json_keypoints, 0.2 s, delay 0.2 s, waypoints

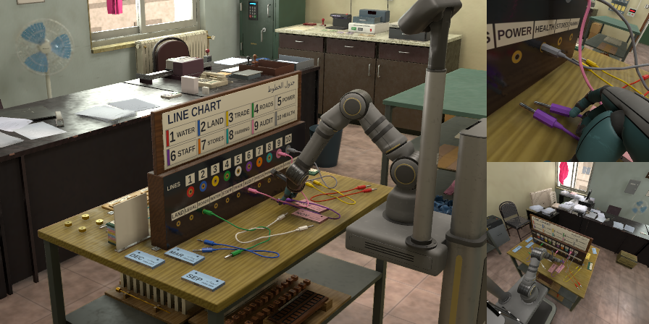R 531 -5 30, 50 4 -87, 8 -100 0, 41, tips 13 3 99, 13 77 99, 6 36 62. Base. Camera -739 1845 942, 59 -74 -32, -79 -62 -1
{"arm": {"points": [471.3, -9.9, 134.4, 528.3, 25.5, 30.3, 533.1, -35.6, 30.2], "thumb": [13.3, 2.6, 98.7], "index": [12.7, 76.7, 99.1], "middle": [5.7, 36.2, 61.9]}, "base": [0.0, 0.0, 0.000]}

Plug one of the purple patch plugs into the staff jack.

{"arm": {"points": [489.0, -8.7, 124.3, 546.2, 26.9, 20.3, 551.1, -34.2, 20.2], "thumb": [13.2, 2.5, 98.7], "index": [12.7, 76.6, 99.2], "middle": [5.7, 36.8, 61.4]}, "base": [0.0, -0.7, 0.000]}
